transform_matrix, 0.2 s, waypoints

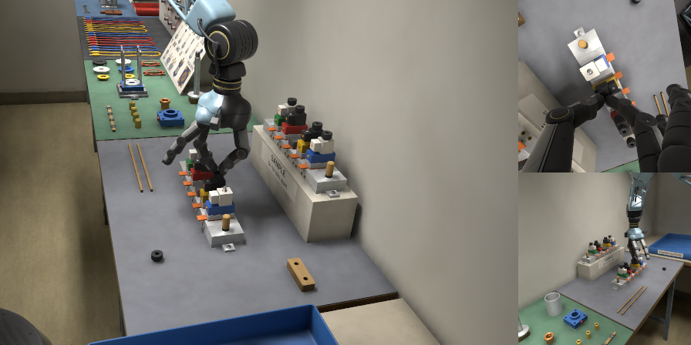R 588 -393 135, -2 4 -100, -60 80 4, 1, tips 0 -12 175, 30 109 169, 0 12 178, -30 108 170. Camera -73 -1199 681, 62 63 -47, 74 -66 9
matrix: -0.802 -0.597 -0.022 0.588 -0.598 0.801 0.036 -0.393 -0.004 0.042 -0.999 0.135; gripper: 0.001; thumb: 0.000 -0.012 0.175; index: 0.030 0.109 0.169; middle: 0.000 0.012 0.178; ring: -0.030 0.108 0.170

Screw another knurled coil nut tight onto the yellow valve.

matrix: -0.599 -0.801 -0.028 0.588 -0.801 0.598 0.026 -0.393 -0.004 0.038 -0.999 0.138; gripper: 0.009; thumb: 0.000 -0.017 0.176; index: 0.030 0.123 0.159; middle: 0.000 0.014 0.178; ring: -0.030 0.123 0.158
